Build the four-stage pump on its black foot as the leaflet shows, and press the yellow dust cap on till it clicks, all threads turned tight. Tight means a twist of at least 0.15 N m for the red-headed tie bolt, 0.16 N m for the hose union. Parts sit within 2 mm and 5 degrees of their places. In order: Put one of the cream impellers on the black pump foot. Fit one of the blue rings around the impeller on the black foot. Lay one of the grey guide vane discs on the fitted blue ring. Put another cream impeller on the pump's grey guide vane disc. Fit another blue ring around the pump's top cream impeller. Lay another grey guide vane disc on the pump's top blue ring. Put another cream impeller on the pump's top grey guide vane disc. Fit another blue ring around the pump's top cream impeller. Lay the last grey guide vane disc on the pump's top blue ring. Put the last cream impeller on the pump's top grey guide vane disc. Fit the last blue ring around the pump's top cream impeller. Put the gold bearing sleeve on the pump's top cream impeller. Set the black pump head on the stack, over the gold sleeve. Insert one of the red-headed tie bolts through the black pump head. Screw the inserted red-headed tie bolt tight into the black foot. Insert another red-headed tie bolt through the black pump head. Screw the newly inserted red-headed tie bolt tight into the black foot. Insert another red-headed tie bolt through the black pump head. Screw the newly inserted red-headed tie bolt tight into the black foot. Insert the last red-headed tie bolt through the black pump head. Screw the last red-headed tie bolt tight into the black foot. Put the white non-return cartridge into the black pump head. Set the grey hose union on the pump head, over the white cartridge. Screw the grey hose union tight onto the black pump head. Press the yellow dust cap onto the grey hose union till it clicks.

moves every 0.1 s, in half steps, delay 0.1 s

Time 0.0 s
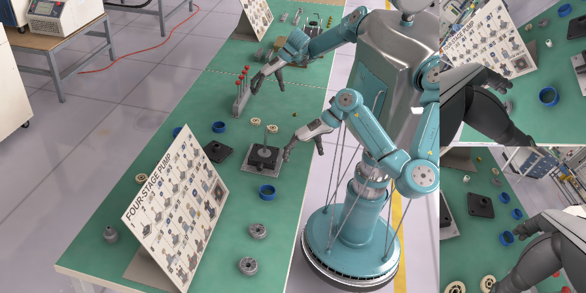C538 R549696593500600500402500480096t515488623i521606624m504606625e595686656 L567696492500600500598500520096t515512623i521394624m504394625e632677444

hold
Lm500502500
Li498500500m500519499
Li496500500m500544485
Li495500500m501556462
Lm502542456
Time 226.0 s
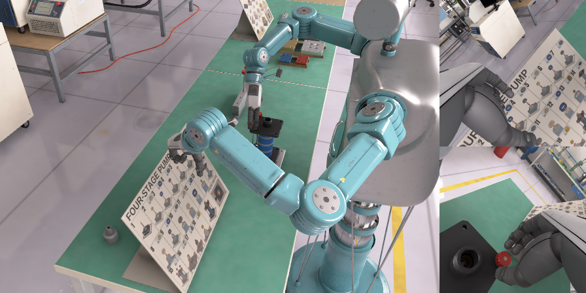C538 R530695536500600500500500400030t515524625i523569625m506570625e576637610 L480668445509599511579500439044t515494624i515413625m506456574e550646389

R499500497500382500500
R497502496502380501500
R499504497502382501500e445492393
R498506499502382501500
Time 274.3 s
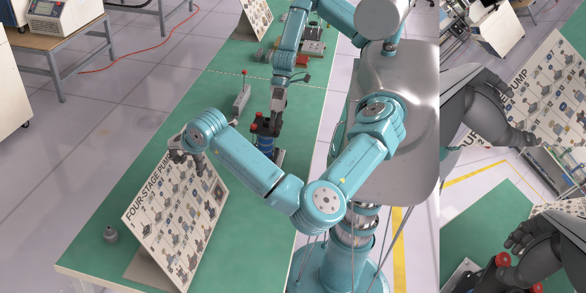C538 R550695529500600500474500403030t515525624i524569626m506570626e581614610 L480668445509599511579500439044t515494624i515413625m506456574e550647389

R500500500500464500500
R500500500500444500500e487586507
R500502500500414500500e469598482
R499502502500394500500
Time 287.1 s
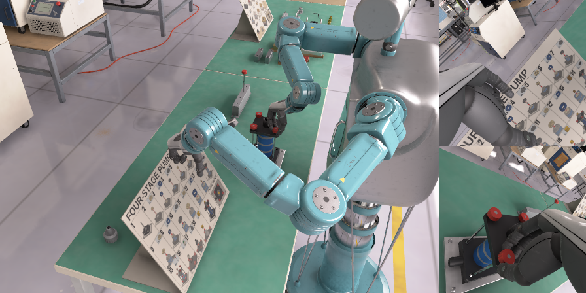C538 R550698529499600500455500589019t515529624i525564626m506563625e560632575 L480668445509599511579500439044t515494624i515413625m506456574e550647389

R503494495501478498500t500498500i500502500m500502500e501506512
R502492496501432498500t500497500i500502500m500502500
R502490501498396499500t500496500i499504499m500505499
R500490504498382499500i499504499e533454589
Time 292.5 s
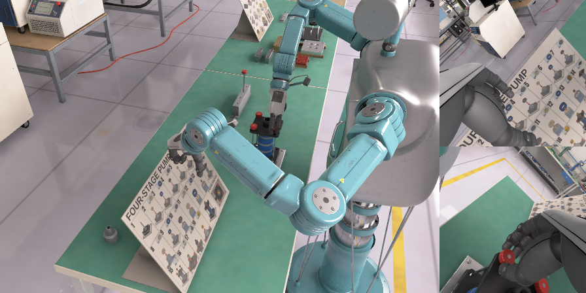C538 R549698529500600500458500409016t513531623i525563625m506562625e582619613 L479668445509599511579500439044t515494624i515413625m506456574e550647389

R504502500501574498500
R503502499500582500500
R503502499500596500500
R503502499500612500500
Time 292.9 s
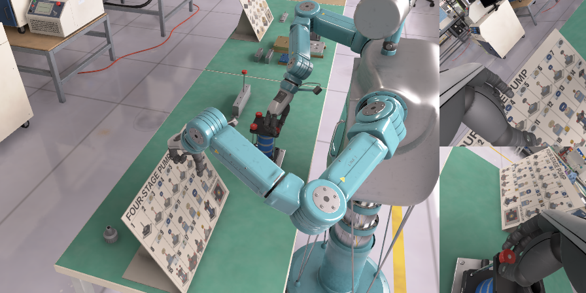C538 R550698530501600500414501450016t514531623i525563625m506562625e579633613 L480668445509599511579500439044t515494624i515413625m506456574e550646389

R503502499500620500500e429544411
R502502496502620501500i497491497m500493497e425530389
R502502496503618499500e432488375
R502500496503618499500e445444375
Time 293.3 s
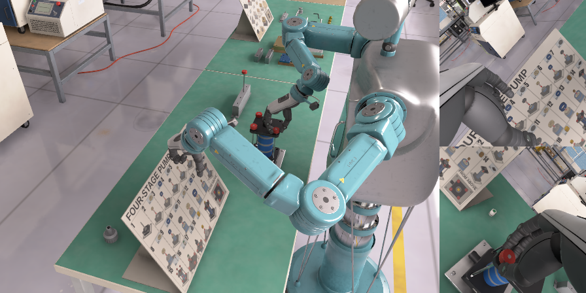C538 R550698529500600499406501534016t514531623i524563625m506562624e565637593 L479668446509599511579500439044t515494624i515413625m506456574e550647389

R501500498503620499500e463426380
R501500498503612499500
R501500498503570499500
R503500499501526498500
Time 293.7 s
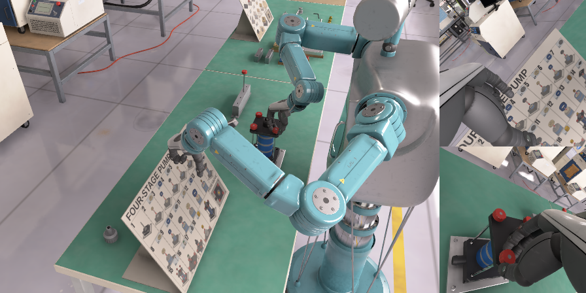C538 R550698529499600500453500588016t514531623i523563625m506562624e560630575 L480668445509599511579500439044t515494624i515413625m506456574e550647389

R503500499501506498500
hold
Rt502510498i499494498m500496499
R501500498t501503499i500498499m500499499
Rt500499500i500501500m500501500e500514500
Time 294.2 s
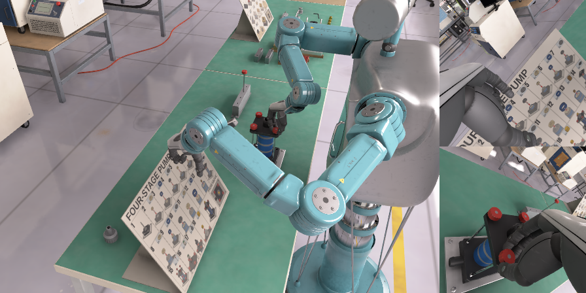C538 R550698529500600500455500589017t515531624i523564625m506562625e560631575 L479668445509599511579500439044t515494624i515413625m506456574e550647389

R502498496t500499500m500501500
R502496496500492500500t500498500i499501500m500501500e501514503
R501492498500452500500t500497500i499501500m500502500
R502490501500408500500t500497500i500502499m500502499
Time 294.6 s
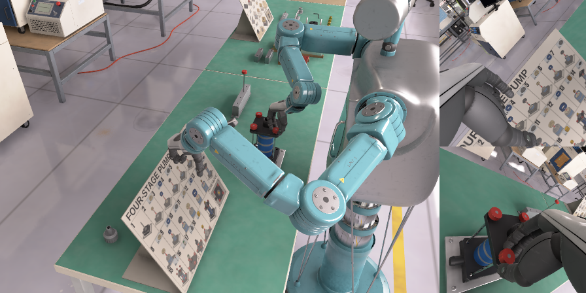C538 R550697529500600500449500586022t515529624i523567626m506565625e560632577 L479668445509599511579500439044t515494624i515413625m506456574e550647389

R501490503500386500500
R500492504500382500500m500501499e539454594
R498496504500382500500t500499500e551458601
R499498502498382499500m500501500
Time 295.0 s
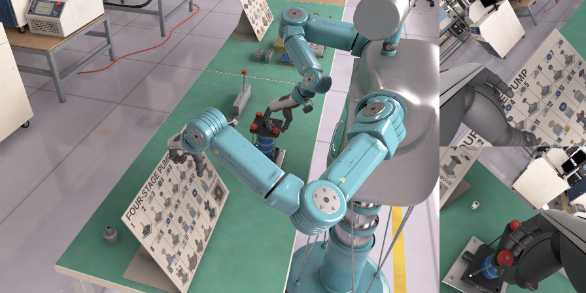C538 R550696529500600500402500521026t515527624i524568625m506567624e568623595 L480668445509599511579500439044t515494624i515413625m506456574e550647389

R499498502498382499500t500498501i500501501m500501501e573480603
R498498504498386499500m500501501
R498500504498402499500m500501501e548456538
R497500501498420499500
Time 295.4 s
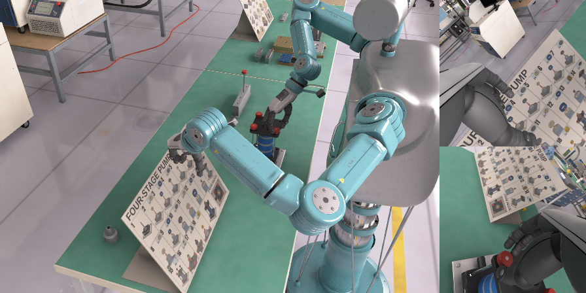C538 R550696529500600501420501440029t514525624i524569626m506568625e580616611 L480668446509599511579500439044t515494624i515413625m506456574e550647389

R498500499498430499500m500501500
R498500499498442499500t501500500e497420449
R493498501500458500500e494444459
R491498500499470502500
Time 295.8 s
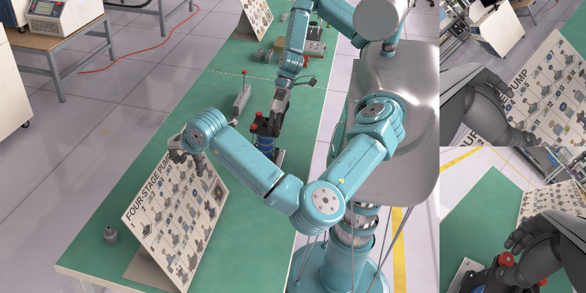C538 R550696529500600501458501409030t515525624i524569626m506569625e581603603 L480668445509599511579500439044t515494624i515413625m506456574e550647389

R498500499500470500500
R502500501500470500500
R502500501500470500500e499572533
R500500500500470500500
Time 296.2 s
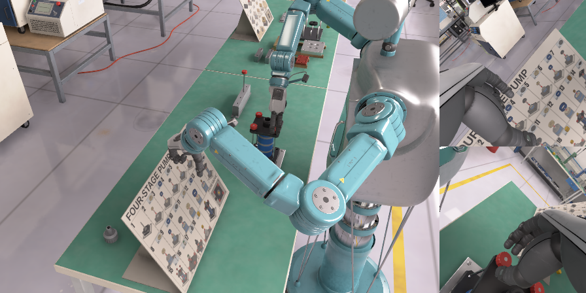C538 R550695529500600500478500402030t515525624i524569626m506569625e581615610 L479668446509599511579500439044t515494624i515413625m506456574e550647389

R499500502500468500500e496562516
R498500499500446500500e488590510
R498502499500414500500
R498502499500392500500
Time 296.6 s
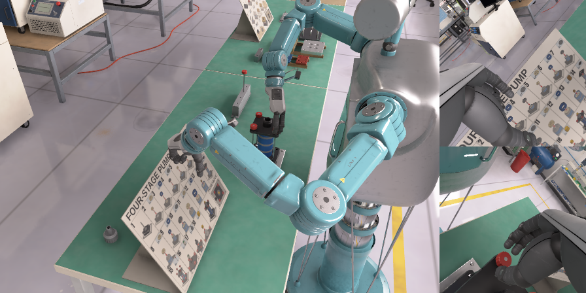C538 R550695529500600500513500401030t515525624i524569626m506569625e577632611 L480668445509599511579500439044t515494624i515413625m506456574e550647389

R499500497500384500500
R502502496500382500500e442518412
R501504498502380501500
R501510498502380501500e453496399
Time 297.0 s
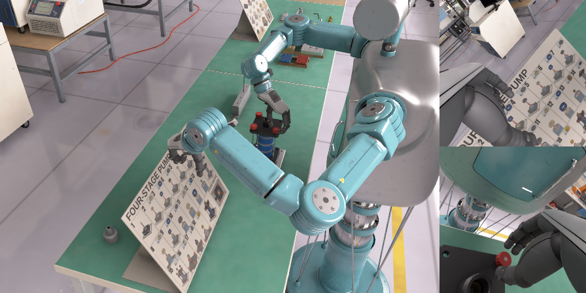C538 R550695529500600499583499445030t515525624i524569626m506569625e566638594 L480668445509599511579500439044t515494624i515413625m506456574e550647389

R499514497504382502500e463486402
R498512499504412502500e478486430
R499506502504460502500
R499502502502490501500
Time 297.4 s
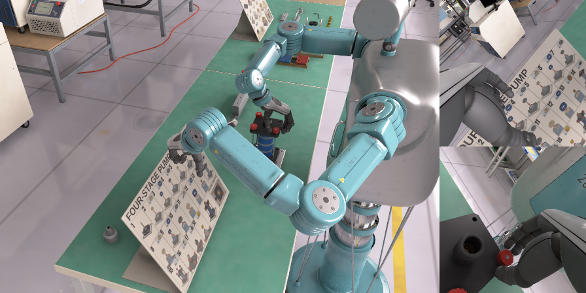C538 R550698528501600499599499514030t515525624i524569626m506569625e561636580 L480668445509599511579500439044t515494624i515413625m506456574e550647389

hold
Rt500501500i500499500
Rt500505500i500494500m500496500
hold
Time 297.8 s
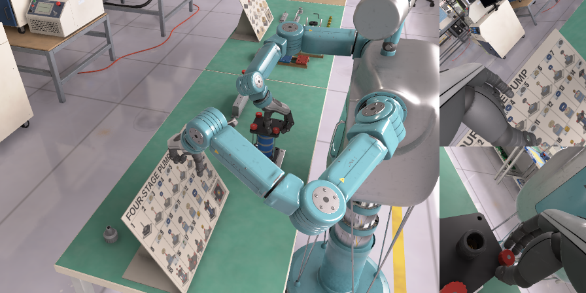C538 R550698529501600500599499515029t515525624i524569626m506569625e561636580 L480668445509599511579500439044t515494624i515413625m506456574e550647389

Rt500505500i500494500m500496500
Rt499500500i500496500m500496500
Rt500499500i500499500m500496501
Rt500502499i500497499m500501500
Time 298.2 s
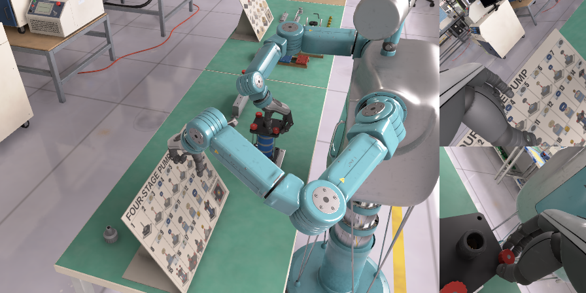C538 R550698529500600500599500515021t515528625i524564626m506564625e561636580 L480668445509599511579500439044t515494624i515413625m506456574e550647389

Rt501510497i499494498m500498498
R500500500500502500500t501517495i499491497m500495497
R500500500502532501500t502519494i498489496m500493497
R499500502502576501500t502518495m500495498
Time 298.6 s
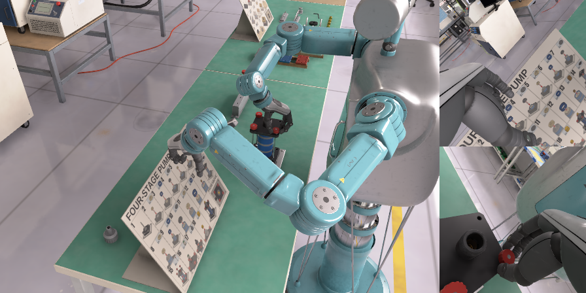C538 R550698529500600501600500506017t514530624i524563625m506561624e561637581 L479668445509599511579500439044t515494624i515413625m506456574e550647389

R499500502499606502500e529502583
R501500503497616501500t504515496i498490497m500497499
R501500503498618499500t504517495i498489497m500496499e548492595
R501500503500618500500t505517495
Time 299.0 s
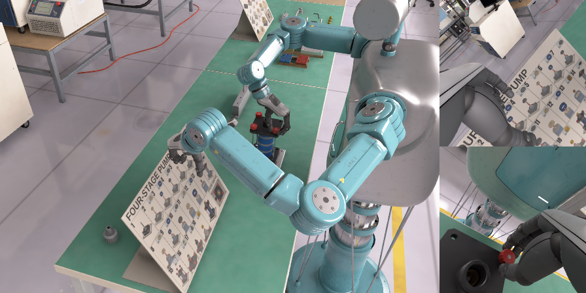C538 R549698529500600501572501430016t513531624i524563625m506562624e569636600 L479668445509599511579500439044t515494624i515413625m506456574e550647389

R501500503500616500500e558472580
R502500501498612499500m499495498
R502500501497598501500e540430536
R502500501499576502500
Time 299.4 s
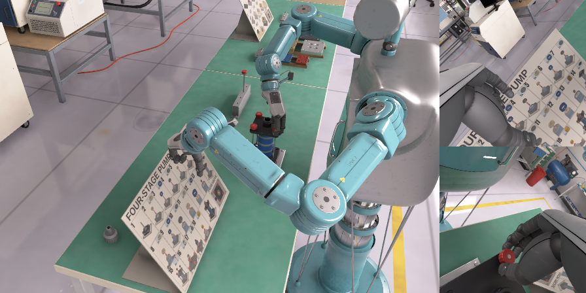C538 R549698529500600501499501400016t513531624i524563626m506562624e579627612 L480668446509599511579500439044t515494624i515413625m506456574e550646389

R502500501500560500500
R504500500500552500500e506456492
R504500500500552500500e509500509 Le500504500
R505502498500560500500e510560528
